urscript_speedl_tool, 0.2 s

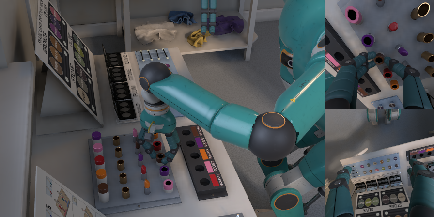R 126 561 1182, 0 100 0, 0 0 -100, 126, tips 0 -75 146, 12 74 147, -12 74 147. L -4 785 845, 4 100 -1, -94 5 33, 16, tips 0 18 146, 12 -16 147, -12 -15 147. Camera 816, 0 60 80, 100 0 0

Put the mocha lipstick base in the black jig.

speedl(in_tool([0.000, 0.000, 0.000, 0.00, 0.00, 0.00]), a=5) # right
rq_move(0) # right
set_thumb([0.000, 0.000, 0.000]) # right
set_index([0.000, 0.000, 0.000]) # right
set_middle([0.000, 0.000, 0.000]) # right
speedl(in_tool([0.000, -0.001, -0.016, 0.00, 0.00, 0.00]), a=5) # left
rq_move(253) # left
set_thumb([0.000, 0.000, 0.000]) # left
set_index([0.000, 0.000, 0.000]) # left
set_middle([0.000, 0.005, 0.002]) # left
